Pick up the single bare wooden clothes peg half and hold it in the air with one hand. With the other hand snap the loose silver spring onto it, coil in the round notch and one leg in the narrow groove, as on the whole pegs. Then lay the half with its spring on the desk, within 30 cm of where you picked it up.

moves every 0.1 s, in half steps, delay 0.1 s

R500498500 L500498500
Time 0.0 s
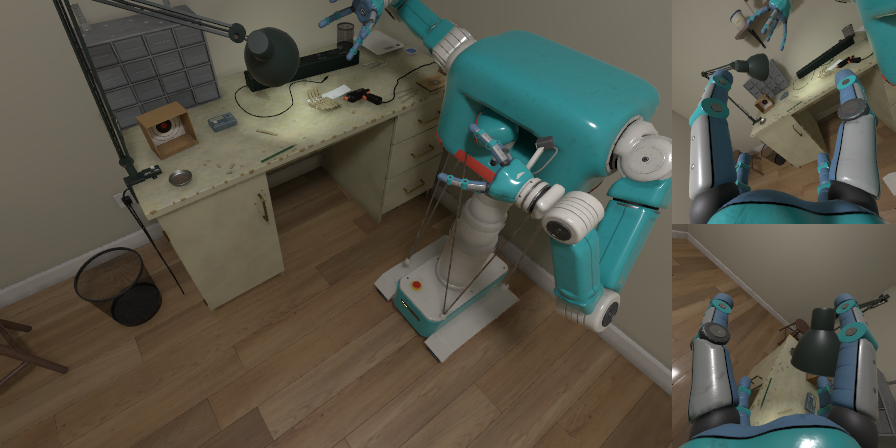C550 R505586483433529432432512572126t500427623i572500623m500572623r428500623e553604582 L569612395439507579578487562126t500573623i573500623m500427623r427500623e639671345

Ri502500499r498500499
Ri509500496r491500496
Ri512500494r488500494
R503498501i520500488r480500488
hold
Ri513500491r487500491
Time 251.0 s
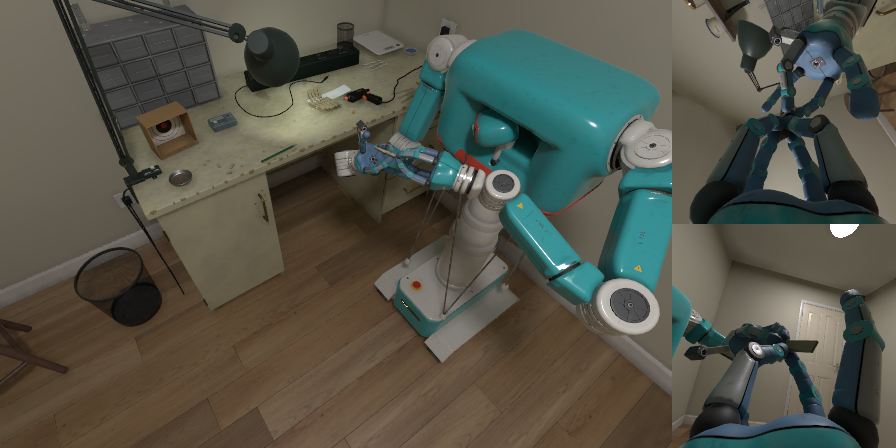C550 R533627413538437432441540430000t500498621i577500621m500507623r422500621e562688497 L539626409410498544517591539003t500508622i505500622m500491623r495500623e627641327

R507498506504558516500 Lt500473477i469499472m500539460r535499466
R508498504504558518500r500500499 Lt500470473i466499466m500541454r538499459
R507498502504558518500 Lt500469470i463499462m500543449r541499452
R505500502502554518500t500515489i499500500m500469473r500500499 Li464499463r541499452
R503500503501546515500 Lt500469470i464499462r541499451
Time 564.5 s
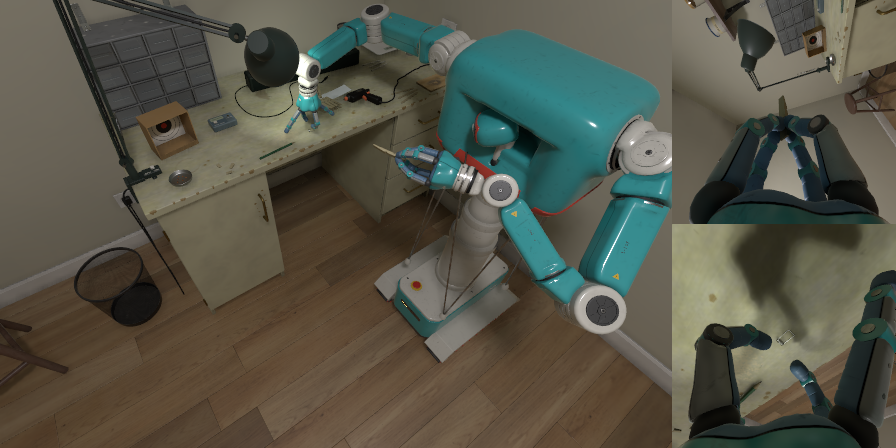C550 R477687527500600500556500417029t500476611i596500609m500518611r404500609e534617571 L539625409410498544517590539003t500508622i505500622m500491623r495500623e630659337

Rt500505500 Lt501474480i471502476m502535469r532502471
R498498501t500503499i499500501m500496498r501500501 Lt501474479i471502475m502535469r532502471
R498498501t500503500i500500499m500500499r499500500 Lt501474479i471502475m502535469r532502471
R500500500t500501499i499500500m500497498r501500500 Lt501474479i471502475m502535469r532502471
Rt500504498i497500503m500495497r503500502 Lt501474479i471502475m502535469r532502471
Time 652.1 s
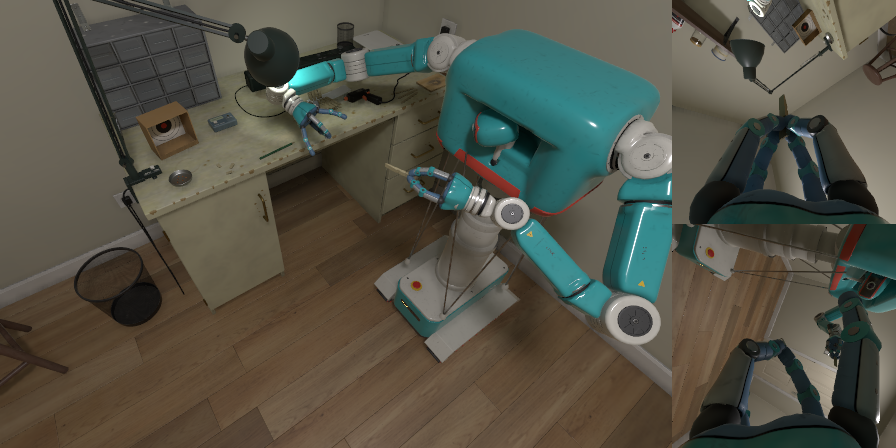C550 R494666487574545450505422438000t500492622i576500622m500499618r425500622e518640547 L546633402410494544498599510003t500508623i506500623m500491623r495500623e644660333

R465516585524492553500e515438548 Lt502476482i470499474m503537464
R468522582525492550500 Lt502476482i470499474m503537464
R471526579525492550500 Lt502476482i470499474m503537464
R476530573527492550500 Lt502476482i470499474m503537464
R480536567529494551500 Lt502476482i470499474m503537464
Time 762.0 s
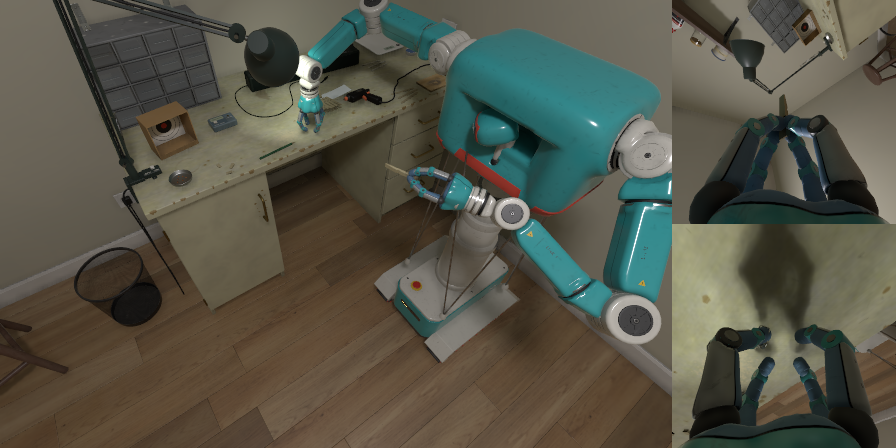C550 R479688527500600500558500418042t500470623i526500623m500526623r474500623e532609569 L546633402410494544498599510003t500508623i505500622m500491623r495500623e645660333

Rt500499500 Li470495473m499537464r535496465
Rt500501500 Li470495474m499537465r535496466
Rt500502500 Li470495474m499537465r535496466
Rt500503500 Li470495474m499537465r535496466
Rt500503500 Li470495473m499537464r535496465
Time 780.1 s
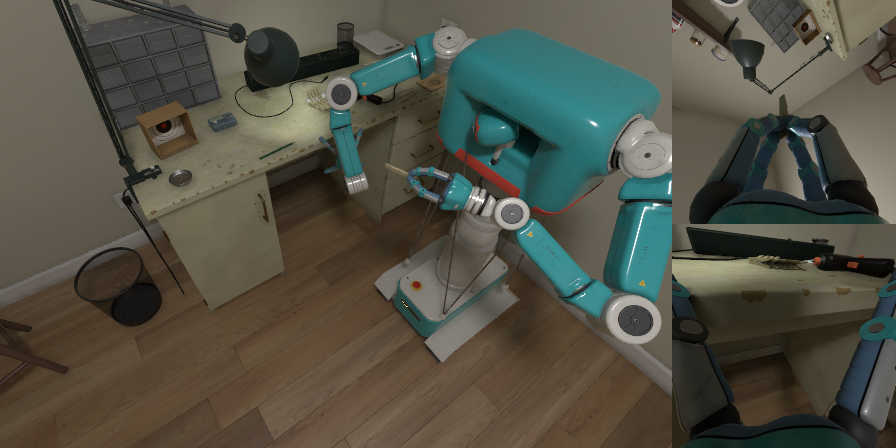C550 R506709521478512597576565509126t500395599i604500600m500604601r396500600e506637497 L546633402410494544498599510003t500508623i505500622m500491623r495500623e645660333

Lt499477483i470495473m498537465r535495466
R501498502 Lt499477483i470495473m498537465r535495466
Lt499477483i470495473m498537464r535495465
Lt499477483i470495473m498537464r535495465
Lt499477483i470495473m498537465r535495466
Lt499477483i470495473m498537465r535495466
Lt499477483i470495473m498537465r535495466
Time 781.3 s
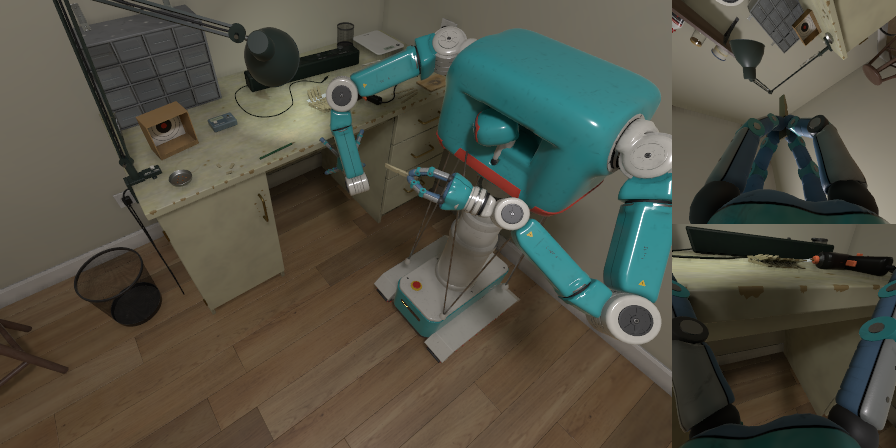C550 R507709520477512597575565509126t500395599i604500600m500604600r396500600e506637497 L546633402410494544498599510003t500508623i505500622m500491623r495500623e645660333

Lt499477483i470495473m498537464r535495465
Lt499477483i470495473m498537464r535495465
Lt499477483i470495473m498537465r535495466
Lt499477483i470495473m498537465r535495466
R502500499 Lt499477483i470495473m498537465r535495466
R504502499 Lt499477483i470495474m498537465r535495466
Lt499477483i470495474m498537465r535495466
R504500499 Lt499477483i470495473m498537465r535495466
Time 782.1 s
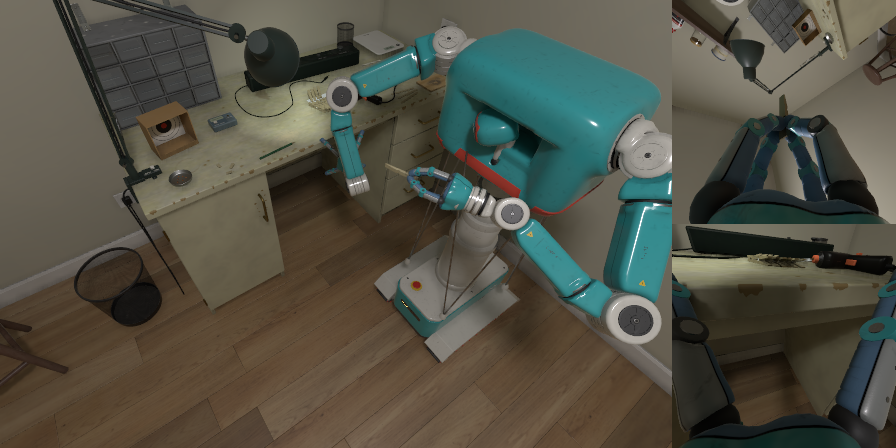C550 R507710520477512597575565509126t500395599i604500600m500604600r396500600e506638497 L546633402410494544498599510003t500508623i505500622m500491623r495500623e645660333

Lt499477483i470495473m498537465r535495466
Lt499477483i470495473m498537465r535495466
R501498502 Lt499477483i470495473m498537464r535495465
Rt500498497 Lt499477483i470495473m498537464r535495465
Lt499477483i470495473m498537465r535495466
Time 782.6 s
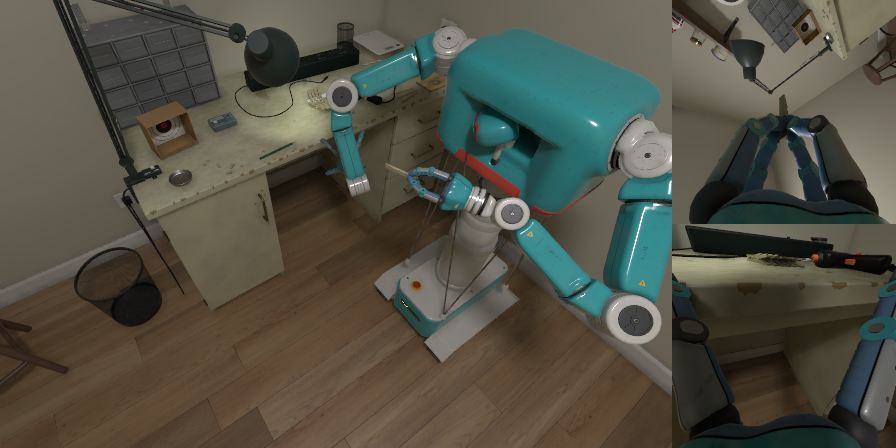C550 R508710520477512597575565509126t500395599i604500600m500604600r396500600e506638497 L546633402410494544498599510003t500508623i505500622m500491623r495500623e645660333

Lt499477483i470495473m498537465r535495466
R501500502 Lt499477483i470495473m498537465r535495466
Lt499477483i470495473m498537465r535495466
Lt499477483i470495474m498537465r535495466
Lt499477483i470495474m498537465r535495466
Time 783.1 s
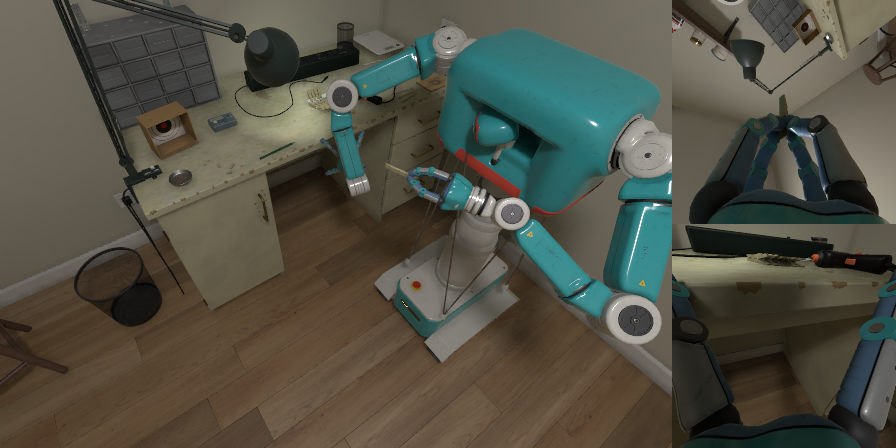C550 R508710520477512597575565509126t500395599i604500600m500604600r396500600e506638497 L546633402410494544498599510003t500508623i505500622m500491623r495500623e645660333

Lt499477483i470495473m498537465r535495466
Lt499477483i470495473m498537465r535495466
Lt499477483i470495473m498537465r535495466
Lt499477483i470495473m498537465r535495466
R502496499498500494500 Lt499477483i470495473m498537464r535495465
R507490495490500484500 Lt499477483i470495473m498537464r535495465
R511488494486500480500t500499498 Lt499477483i470495473m498537465r535495466
R507492495 Lt499477483i470495473m498537465r535495466
R502496499498502494500 Lt499477483i470495473m498537465r535495466
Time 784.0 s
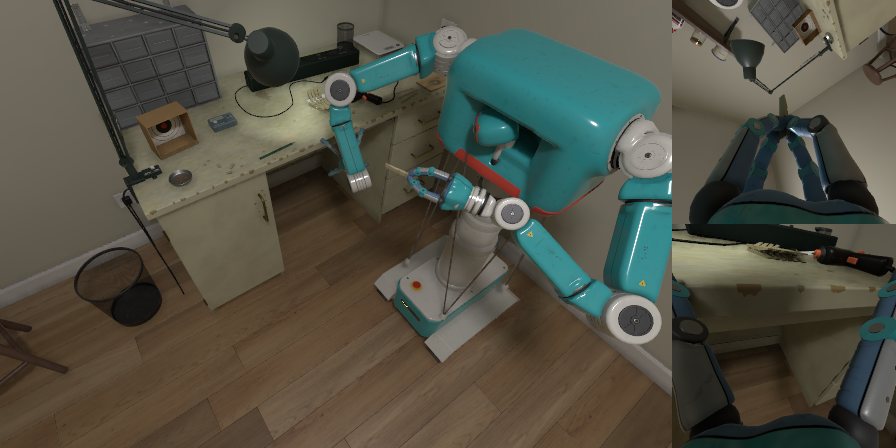C550 R509709519478521595581559506126t500395599i604500600m500604600r396500600e505634499 L546633402410494544498599510003t500508623i505500622m500491623r495500623e645660333

Lt499477483i470495473m498537465r535495466
Lt499477483i470495474m498537465r535495466
Lt499477483i470495474m498537465r535495466
Lt499477483i470495473m498537465r535495466
Lt499477483i470495473m498537465r535495466
Lt499477483i470495473m498537465r535495466
Lt499477483i470495473m498537465r535495466
Li470495474m498537465r535495466
Li470495474m498537465r535495466
Lt499477483i470495473m498537465r535495466
Lt499477483i470495473m498537465r535495466
R502500499499500498500 Lt499477483i470495473m498537465r535495466
R506494498494500489500 Lt499477484i470495474m498537465r535495466
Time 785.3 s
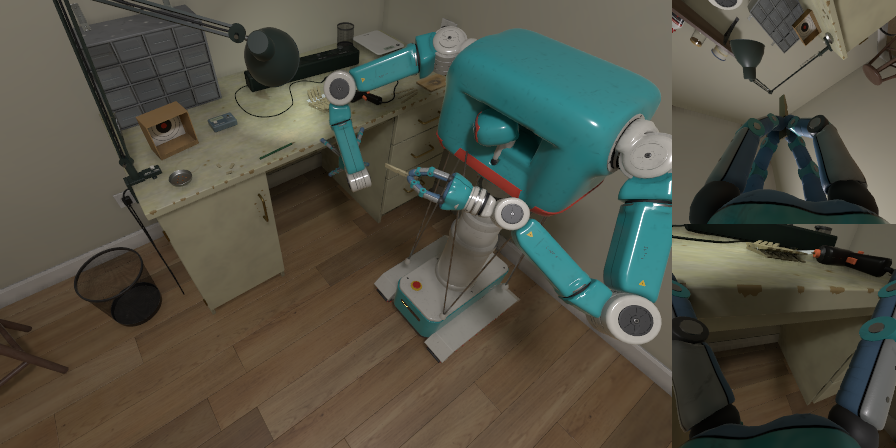C550 R509708519479521596581558505126t500395599i604500600m500604600r396500600e504634499 L546633402410494544498599510003t500508623i505500622m500491623r495500623e645660333

R509488495486500480500 Lt499477484i470495474m498537465r535495466
R507490495487500481500 Lt499477483i470495473m498537465r535495466
Lt499477483i470495474m498537465r535495466
R501498502 Lt499477483i470495474m498537465r535495466
Lt499477483i470495474m498537465r535495466
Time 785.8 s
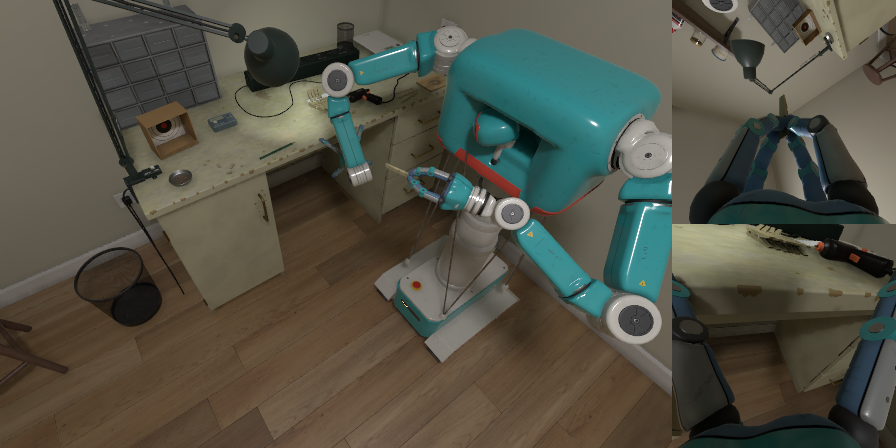C550 R510707518481530593586550501126t500395599i604500600m500604600r396500600e503629501 L546633402410494544498599510003t500508623i505500622m500491623r495500623e645660333

Lt499477483i470495474m498537465r535495466
Lt499477483i470495474m498537465r535495466
Lt499477483i470495474m498537465r535495466
R504494499494500489500 Lt499477483i470495474m498537465r535495466
R506488498489500481500 Lt499477483i470495474m498537465r535495466
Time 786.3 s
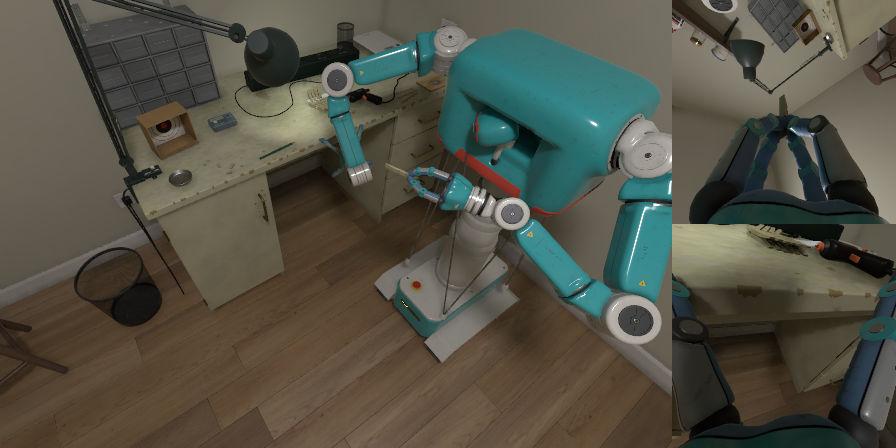C550 R511707518481531593587550501126t500395599i604500600m500604600r396500600e503628502 L546633402410494544498599510003t500508623i505500622m500491623r495500623e645660333

R506490498490502484500 Lt499477483i470495474m498537465r535495466
Lt499477483i470495474m498537465r535495466
Lt499477483i470495474m498537465r535495466
Lt499477483i470495474m498537465r535495466
Lt499477483i470495474m498537465r535495466
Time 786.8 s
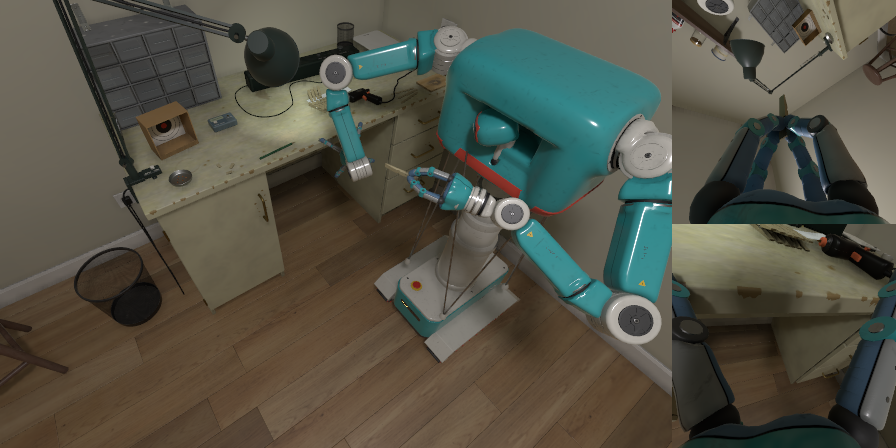C550 R511706517484537591590543498126t500395599i604500600m500604600r396500600e502625504 L546633402410494544498599510003t500508623i505500622m500491623r495500623e645660333

Lt499477483i470495474m498537465r535495466
R501498502500500496500 Lt499477483i470495474m498537465r535495466
R502486499493500488500 Lt499477483i470495474m498537465r535495466
R502472499485500478500 Lt499477483i470495474m498537465r535495466
R485468512485502478500 Lt499477483i470495474m498537465r535495466
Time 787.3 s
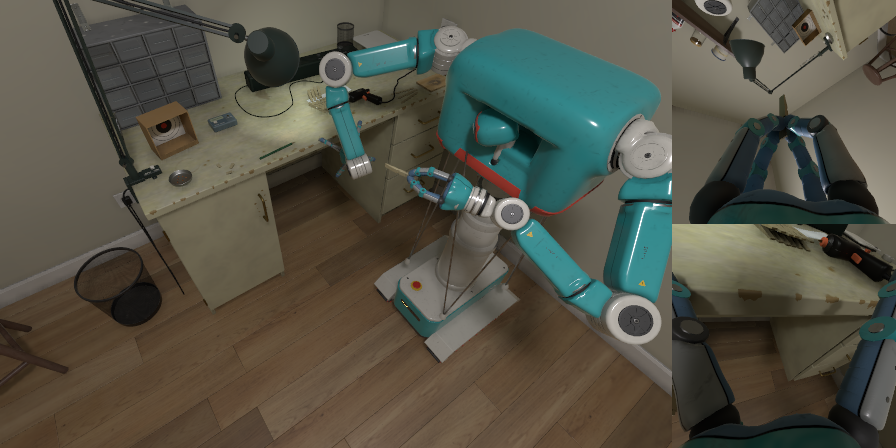C550 R512703517487543589593536497126t500396600i604500600m500604600r396500600e501621507 L546633402410494544498599510003t500508623i505500622m500491623r495500623e645660333

R469470526490502484500t500498498 Lt499477483i470495474m498537465r535495466
R474480522495500491500t500499498 Lt499477483i470495474m498537465r535495466
R488492509t500499499 Lt499477483i470495474m498537465r535495466
Lt499477483i470495474m498537465r535495466
Lt499477483i470495474m498537465r535495466
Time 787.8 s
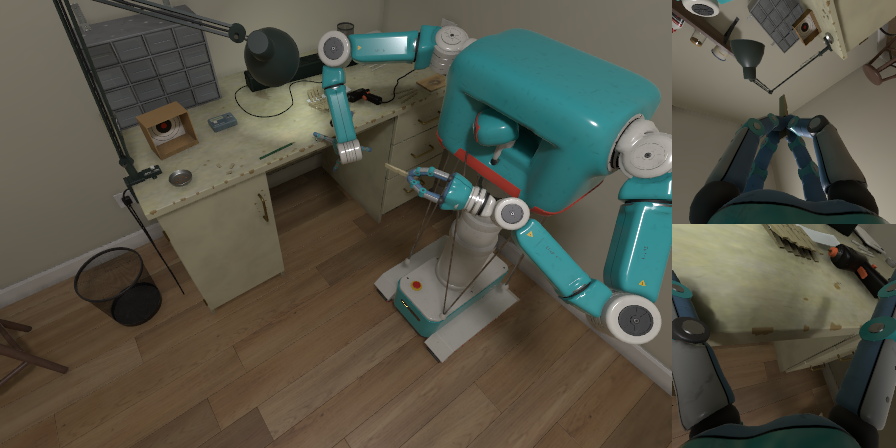C550 R507699520490548587596528495126t500396600i604500600m500604600r396500600e501614514 L546633402410494544498599510003t500508623i505500622m500491623r495500623e645660333

Lt499477483i470495474m498537465r535495466
Lt499477483i470495474m498537465r535495466
Lt499477483i470495474m498537465r535495466
Lt499477483i470495474m498537465r535495466
Lt499477483i470495474m498537465r535495466
R503498501 Lt499477483i470495474m498537465r535495466
Lt499477482i470495473m498537465r535495466
R502500499 Lt499477482i470495473m498537465r535495466
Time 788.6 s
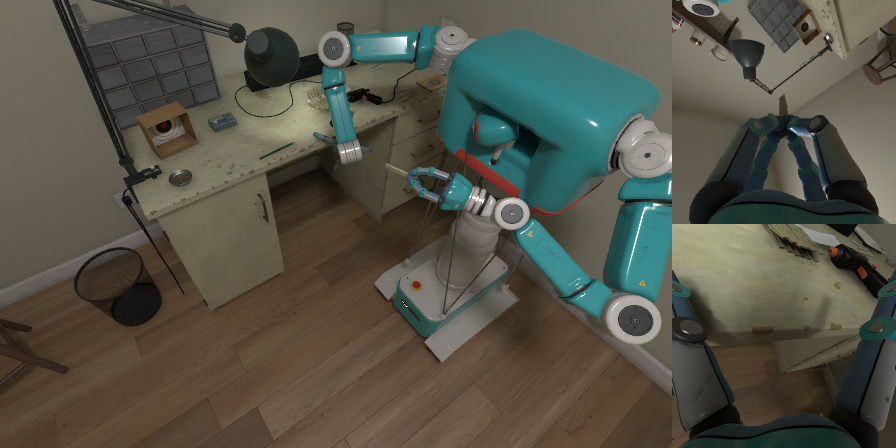C550 R507699520490548587596529495126t500396600i604500600m500604600r396500600e501614514 L546633402410494544498599510003t500508623i505500622m500491623r495500623e645660333

R502500499 Lt499477483i470495474m498537465r535495466
R502500499 Lt499477483i470495473m498537465r535495466
R502500499 Lt499477483i470495473m498537465r535495466
R504500499 Lt499477483i470495473m498537465r535495466
Lt499477483i470495473m498537465r535495466
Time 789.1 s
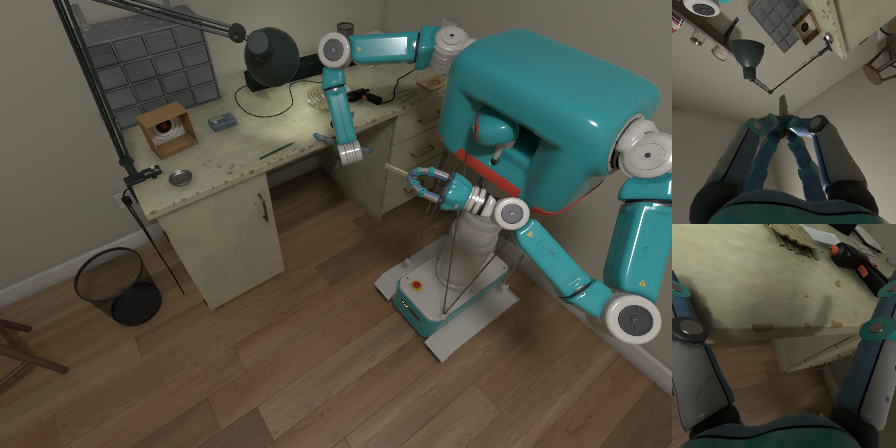C550 R507700520490548587596529495126t500396600i604500600m500604600r396500600e501615514 L546633402410494544498599510003t500508622i505500622m500491623r495500623e645660333

R502500499 Lt499477483i470495473m498537465r535495466
R502500499 Lt499477483i470495474m498537465r535495466
R502500499 Lt499477483i470495474m498537465r535495466
R502500499 Lt499477483i470495473m498537465r535495466
R502500499 Lt499477483i470495473m498537465r535495466
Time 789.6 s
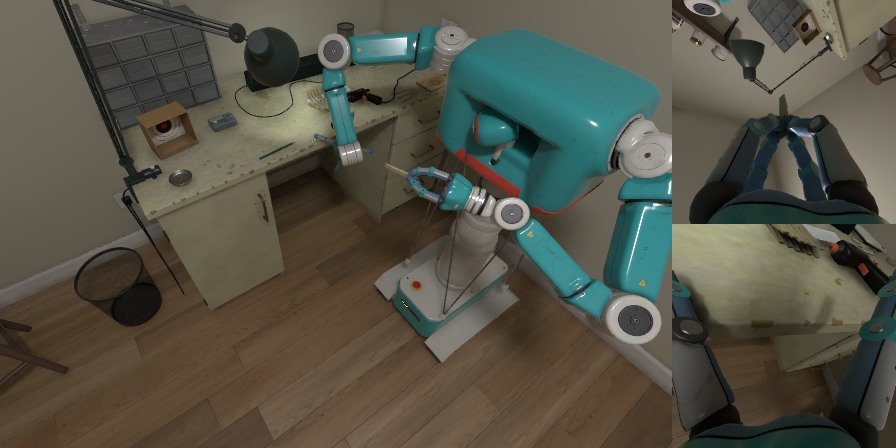C550 R508701520490548587596529495126t500396600i604500600m500604600r396500600e501615514 L546633402410494544498599510003t500508622i505500622m500491623r495500623e645660333

R502500499 Lt499477483i470495473m498537465r535495466
Lt499477483i470495473m498537465r535495466
R503500501 Lt499477483i470495474m498537465r535495466
R504500500 Lt499477483i470495474m498537465r535495466
R502500499 Lt499477483i470495473m498537465r535495466
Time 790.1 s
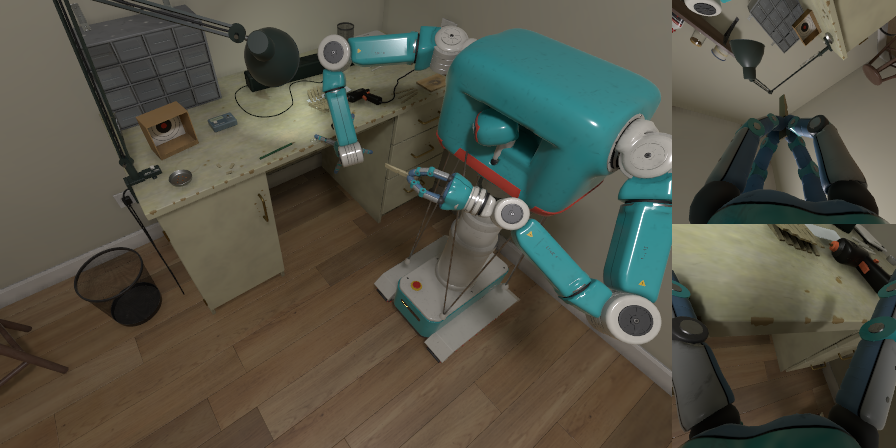C550 R508701520490548587596529495126t500396600i604500600m500604600r396500600e501616513 L546633402410494544498599510003t500508622i505500622m500491623r495500623e645660333

R502500499 Lt499477483i470495473m498537465r535495466
R502500499 Lt499477483i470495473m498537465r535495466
R502500499 Lt499477483i470495473m498537465r535495466
R502500499 Lt499477483i470495473m498537465r535495466
Rt500499498 Lt499477483i470495473m498537465r535495466
R504500500 Lt499477483i470495473m498537465r535495466
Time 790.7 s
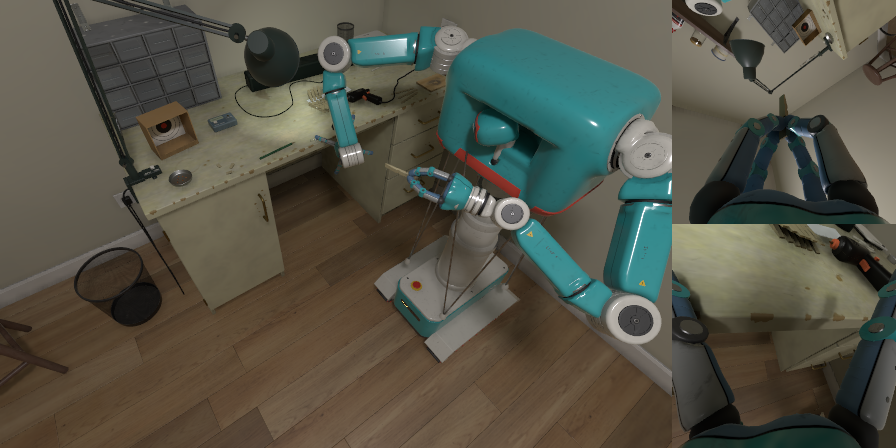C550 R508702519490548587596529495126t500396600i604500600m500604600r396500600e501617513 L546633402410494544498599510003t500508622i505500622m500491623r495500623e645660333

R504502500 Lt499477483i470495473m498537465r535495466
Lt499477483i470495473m498537465r535495466
R502502499 Lt499477483i470495473m498537465r535495466
Lt499477483i470495473m498537465r535495466
R504502499 Lt499477483i470495473m498537465r535495466
Lt499477483i470495473m498537465r535495466
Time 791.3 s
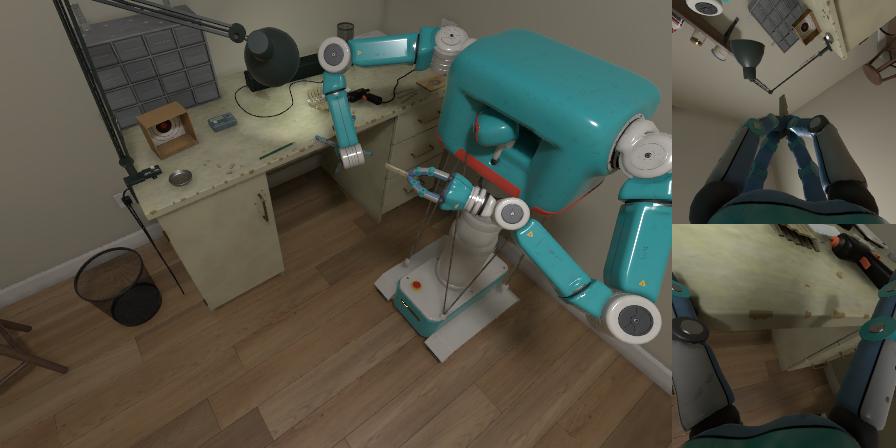C550 R509702519490548587595530494126t500395599i604500600m500604600r396500600e501617512 L546633402410494544498599510003t500508622i505500622m500491623r495500623e645660333

Lt499477483i470495473m498537465r535495466
R503502501t500499498 Lt499477483i470495473m498537465r535495466
Lt499477483i470495473m498537465r535495466
Lt499477483i470495473m498537465r535495466
R504500499500500494500 Lt499477483i470495473m498537465r535495466
R508492497492500484500 Lt499477483i470495473m498537465r535495466
R509482497484498474500t500499499 Lt499477483i470495473m498537465r535495466
R508486497488498479500 Lt499477483i470495473m498537465r535495466
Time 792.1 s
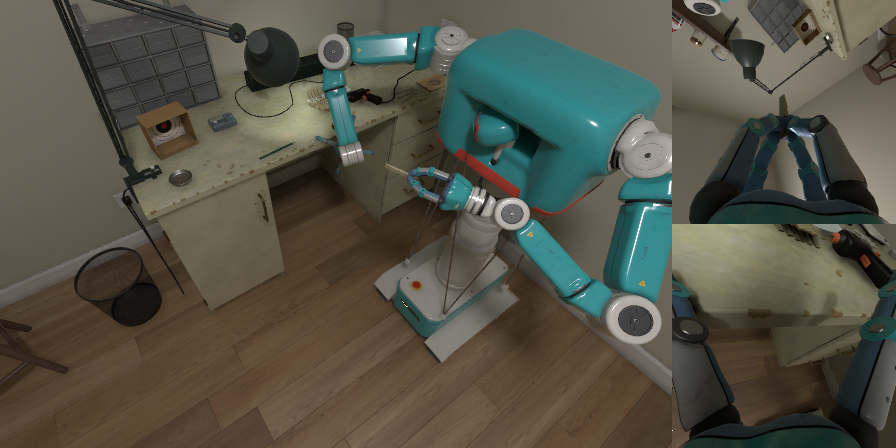C550 R510701518494554584597522493126t500395599i604500600m500604600r396500600e501614516 L546633402410494544498599510003t500508622i505500622m500491623r495500623e645660333

Lt499477483i470495473m498537465r535495466
Lt499477483i470495473m498537465r535495466
Lt499477483i470495473m498537465r535495466
Lt499477483i470495473m498537465r535495466
Lt499477483i470495473m498537465r535495466
R504498499498498494500 Lt499477483i470495473m498537465r535495466
R506490498492498484500 Lt499477483i470495473m498537465r535495466
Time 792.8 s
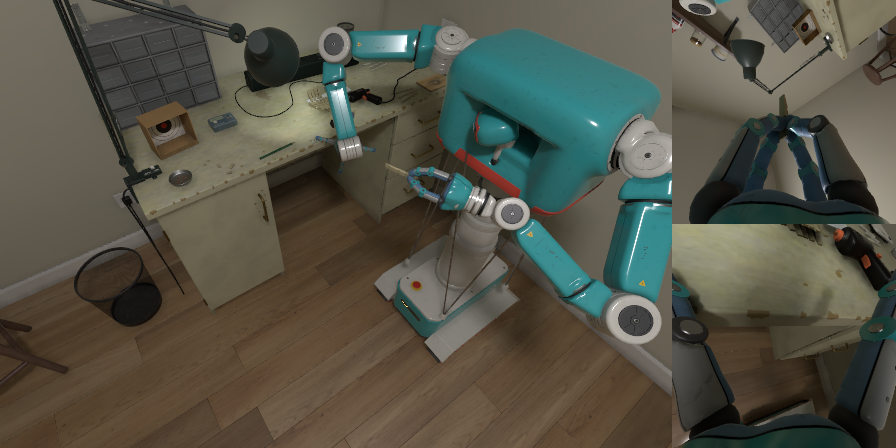C550 R510700518496556583598519492126t500395599i604500600m500604600r396500600e501613517 L546633402410494544498599510003t500508622i505500622m500491623r495500623e645660333

R506482498484500474500e503466526 Lt499477483i470495473m498537465r535495466
R506486498486500480500e504474522 Lt499477483i470495473m498537465r535495466
Lt499477483i470495473m498537465r535495466
Lt499477483i470495473m498537465r535495466
Lt499477483i470495473m498537465r535495466
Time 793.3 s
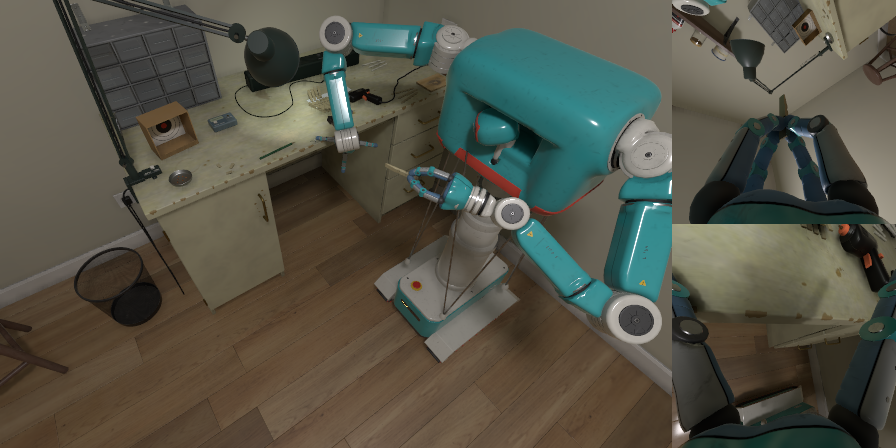C550 R511698517502563578599508491126t500395599i604500600m500604600r396500600e502608521 L546633402410494544498599510003t500508622i505500622m500491623r495500623e645660333

R503500501 Lt499477483i470495473m498537465r535495466
Lt499477483i470495473m498537465r535495466
R503498501500498494500 Lt499477484i470495474m498537465r535495466
R504490500492498484500 Lt499477484i470495474m498537465r535495466
R504480499484500474500 Lt499477483i470495473m498537465r535495466
R504484499485500478500 Lt499477483i470495473m498537465r535495466
Lt499477483i470495473m498537465r535495466
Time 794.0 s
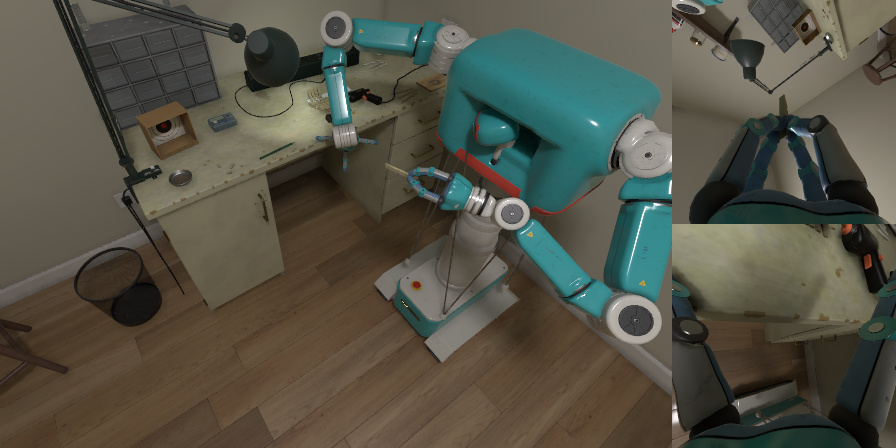C550 R511695517507567574600499491126t500395599i604500600m500604600r396500600e503605525 L546633402410494544498599510003t500508623i505500622m500491623r495500623e645660333

Lt499477483i470495474m498537465r535495466
Lt499477483i470495474m498537465r535495466
Lt499477483i470495473m498537465r535495466
Lt499477483i470495473m498537465r535495466
R503500501500498494500 Lt499477483i470495473m498537465r535495466
R503490501492498484500 Lt499477483i470495474m498537465r535495466
R503482501484500474500 Lt499477483i470495474m498537465r535495466
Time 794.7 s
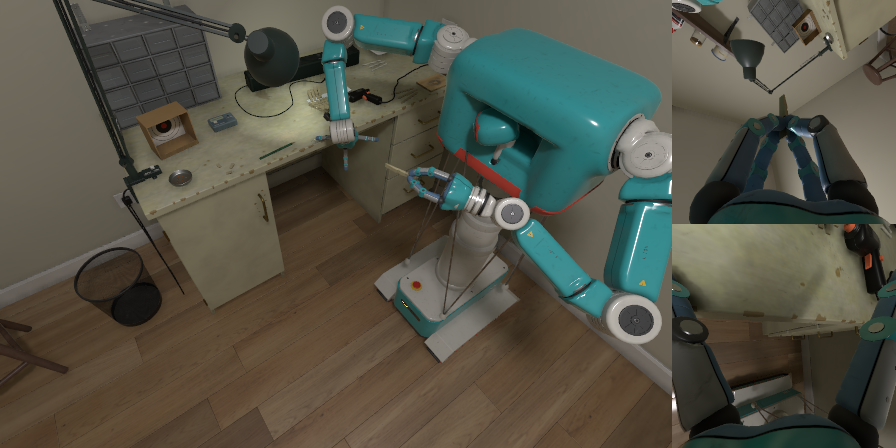C550 R511694517512570570599492492126t500395599i604500600m500604600r396500600e504603529 L546633402410494544498599510003t500508623i505500622m500491623r495500623e645660333

R503486501488500479500 Lt499477483i470495473m498537465r535495466
Lt499477483i470495473m498537465r535495466
R504500499498498494500 Lt499477483i470495473m498537465r535495466
Rt500500499 Lt499477483i470495473m498537465r535495466
R503500501 Lt499477483i470495473m498537465r535495466
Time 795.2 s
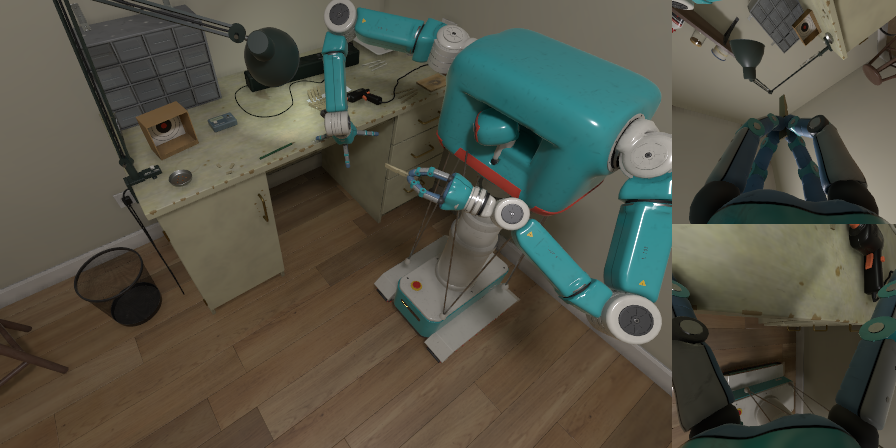C550 R511692516517573566598484493126t500395599i604500600m500604600r396500600e505601532 L546633402410494544498599510003t500508623i505500622m500491623r495500623e645660333

Lt499477483i470495473m498537465r535495466
R503500501499500492500 Lt499477483i470495473m498537465r535495466
R503492503492500484500 Lt499477483i470495473m498537465r535495466
R501484504484498474500t500499498 Lt499477483i470495473m498537465r535495466
R501486504487498477500 Lt499477483i470495473m498537465r535495466
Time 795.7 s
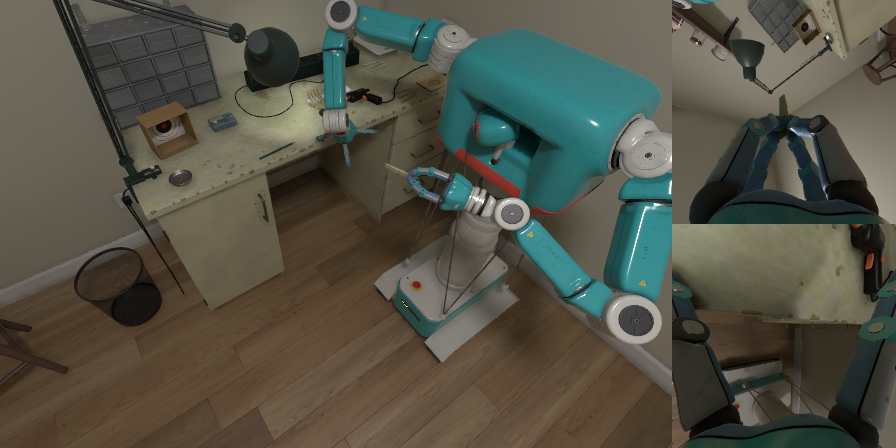C550 R511690516521575563597479493126t500396600i604500600m500604600r396500600e506600533 L546633402410494544498599510003t500508623i505500622m500491623r495500623e645660333

Lt499477483i470495473m498537465r535495466
R503500501499500492500t500499498 Lt499477483i470495473m498537465r535495466
Lt499477483i470495473m498537465r535495466
R504502500 Lt499477483i470495473m498537465r535495466
Rt500499498 Lt499477483i470495473m498537465r535495466
R503500501 Lt499477483i470495473m498537465r535495466
R501492504492498484500 Lt499477483i470495473m498537465r535495466
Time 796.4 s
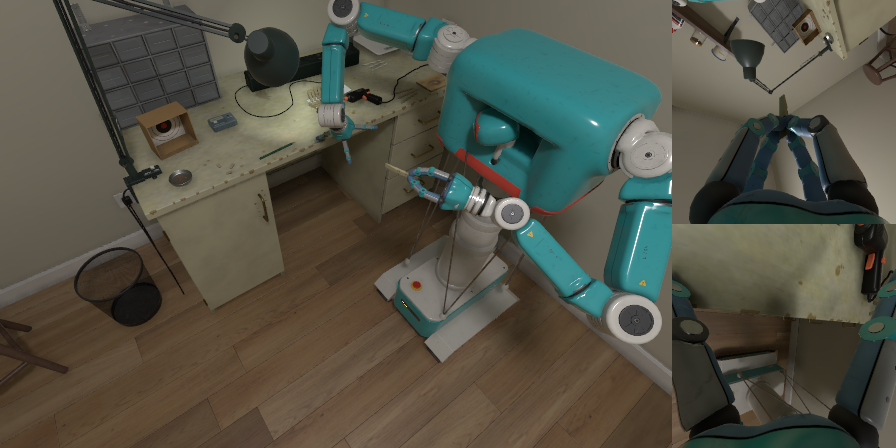C550 R511689517525576560596473494126t500395599i604500600m500604600r396500600e508598537 L546633402410494544498599510003t500508623i505500622m500491623r495500623e645660333

R500484504483498472500 Lt499477483i470495473m498537465r535495466
R500486504485500478500 Lt499477483i470495473m498537465r535495466
R503496501493500488500 Lt499477483i470495473m498537465r535495466
R504500500499498492500 Lt499477483i470495474m498537466r535495466
Lt499477483i470495474m498537466r535495466
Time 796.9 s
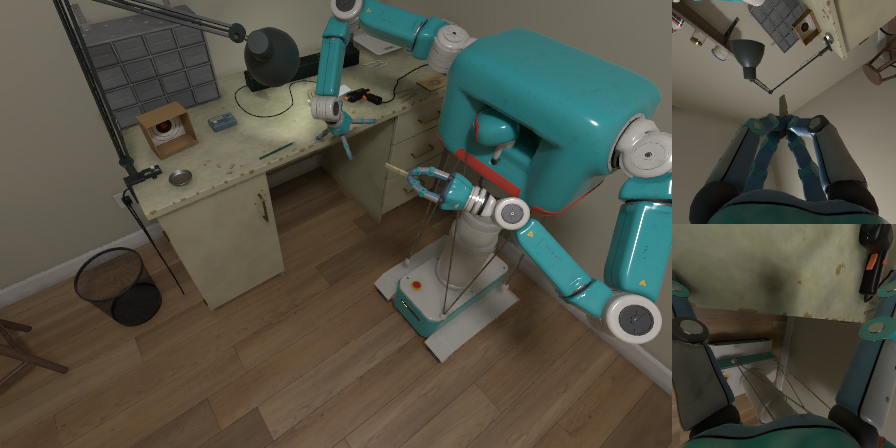C550 R511686517533578553593462497126t500395599i604500600m500604600r396500600e510597541 L546633402410494544498599510003t500508623i505500622m500491623r495500623e645660333

Lt499477483i470495473m498537465r535495466
Lt499477483i470495473m498537465r535495466
Lt499477483i470495474m498537466r535495466
R503494501 Lt499477483i470495474m498537466r535495466
R503486501t500499499 Lt499477483i470495474m498537466r535495466
R503470501 Lt499477483i470495474m498537466r535495466
R503458501 Lt499477483i470495474m498537466r535495466
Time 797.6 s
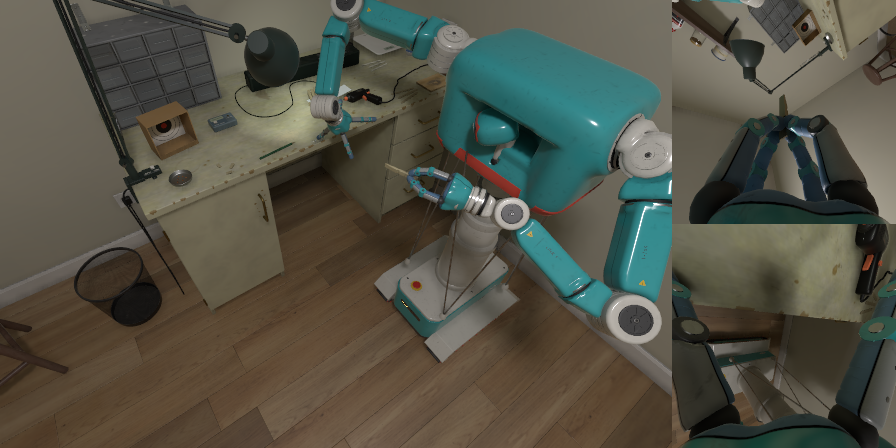C550 R511683517535577553592460498126t500396600i604500600m500604600r396500600e510595542 L546633402410494544498599510003t500508623i505500622m500491623r495500623e645660333

R503468501t500499499 Lt499477483i470495474m498537466r535495466
R502486499 Lt499477483i470495474m498537466r535495466
R500496500 Lt499477483i470495474m498537466r535495466
Lt499477483i470495474m498537466r535495466
R498498501501502502500 Lt499477483i470495474m498537466r535495466
